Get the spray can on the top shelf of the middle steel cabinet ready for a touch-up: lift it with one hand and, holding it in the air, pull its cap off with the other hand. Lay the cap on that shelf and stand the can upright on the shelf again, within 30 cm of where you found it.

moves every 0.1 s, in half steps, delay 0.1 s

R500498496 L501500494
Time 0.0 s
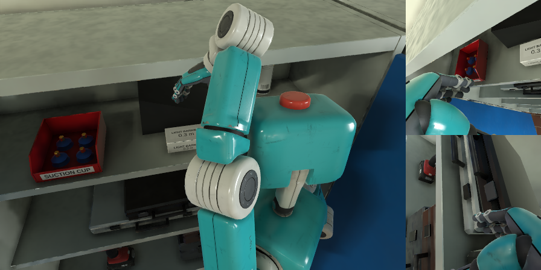C541 R514703379500600500416500554063t510492581i514569582m503570583r492570580l481569568e580671354 L498568353500600500585500447063t510508581i514431582m503430583r492430580l481431568e507571307

Lt500501500i500498500
Lt500505498i500493497m500496498r500498499
Lt500511494i500488493m500490494r500493496l500496498
Lt499514491i500482488m500487492r500487492l499492494
Lt500512490i500488491m500488492r500486491l498488489
Li500491492m500490493r500491494l498488489
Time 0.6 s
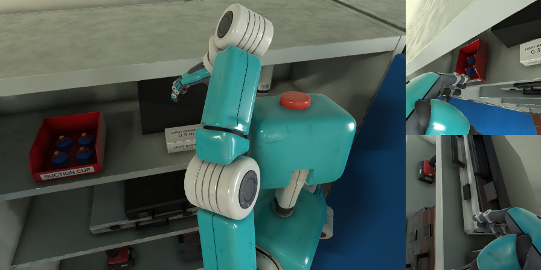C541 R514703379500600500416500554063t510492581i514569582m503570583r492570580l481569568e580671354 L498568353500600500585500447063t510517576i514420577m503422578r492423577l481429566e507571307

Li500495495r500494495
Li500496496
Ll500498497
Li500498497
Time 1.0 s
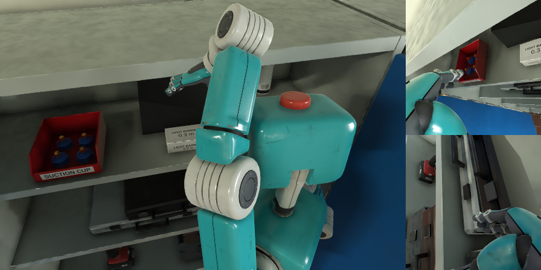C541 R514703379500600500416500554063t510492581i514569582m503570583r492570580l481569568e580671354 L498568353500600500585500447063t510524570i514413572m502412571r492413569l480418556e507571307

Lt500500501i500503501m500503502r500502502l501501502
R503502488494500497500 L498504498504504496500t500496505i500505503m500505504r500505504l501502503
R507506477487502494500 L496514502509508493500t500496504i500505502m500505504
R508508463479502494500 L492526503516512486500i500502500
R508510451471502491500 L488536503520516480500i501499498m500502501
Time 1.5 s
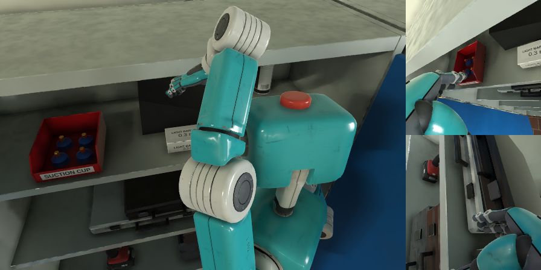C541 R514703377502600495416504554063t510492581i514569582m503570583r492570580l481569568e580671353 L498569354502600503583500444063t510522573i513419576m503416574r492416572l481420558e504571305

R510510449465502490500 L490542501521518476500i501498497
R513510453463504490500 L494544503521518474500i500498497
R516506462463506492500 L499542508519518474500i500498497
R519502470465506492500 L501540512517518474500i500498497
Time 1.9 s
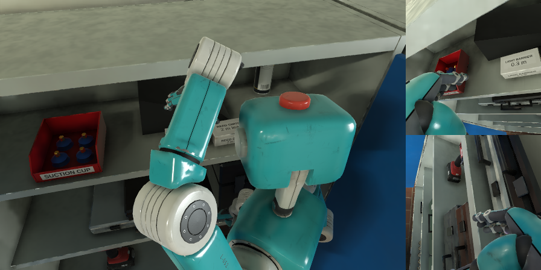C541 R516706367508596472418522552063t510492581i514569582m503570583r492570580l481569568e579671352 L496578355519597516575495435063t510520574i514420577m503418575r492417572l481421559e490573296

R523498476464506494500 L500536516517518474500i500498497
R527496479464508498500 L500532518519518474500i500498497
R530490481464510500500 L498532516519518472500i500498497
R534486484464510502500 L496532514519518472500i500498497
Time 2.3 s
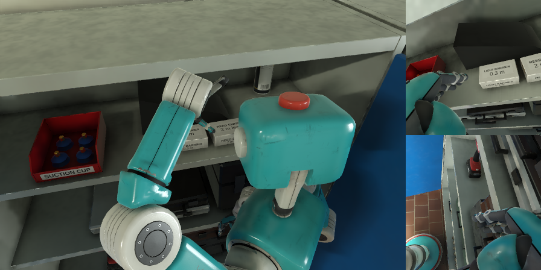C541 R520705361510585448421539548063t510492581i514569582m503570583r492570580l481569568e581670351 L496585359540588524565491424063t510520574i513420577m503418575r492417572l481421559e479580293

R538480484463510504500 L495534511519518474500i501498497
R544474487465510508500 L497536510519516474500i501498497
R547464491467510510500 L499538508519516474500i500498497
R549456495468512515500 L501542508519516472500i500498497e467548490
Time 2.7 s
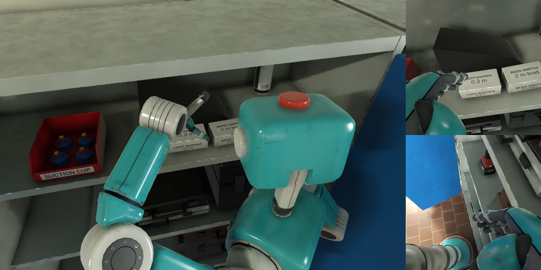C541 R528701358503568427424549542063t510492581i514569582m503570583r492570580l481569568e588666350 L495592363560575529553490416063t510520574i514420577m503418575r492417572l481421559e470589291

R548446501470514519500 L501544506519516472500i500498498
R548438505473514523500 L504542504519514472500i500499498
R543430513479514526500e527464475 L504542502521514474500i500499498
R540424519484514530500 L504542502521514474500i500498497
